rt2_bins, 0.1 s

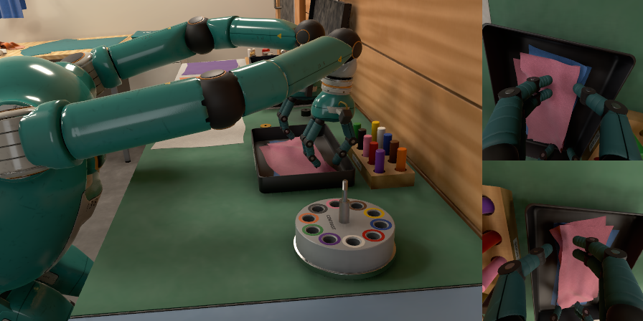R 651 -84 45, -13 1 -99, -99 -6 13, 30, tips 0 -24 146, 12 23 147, -12 23 147. L 635 91 44, -11 0 -99, 99 6 -11, 31, tips 0 25 146, 12 -23 147, -12 -23 146. Base. Camera 395 -927 433, 8 91 -40, 99 -12 -7

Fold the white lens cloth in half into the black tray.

0 128 127 131 128 123 128 182 128 127 128 128 128 128 128 129 128 128 128 130 128 123 128 180 128 130 128 128 126 128 128 126 128 128 128 128
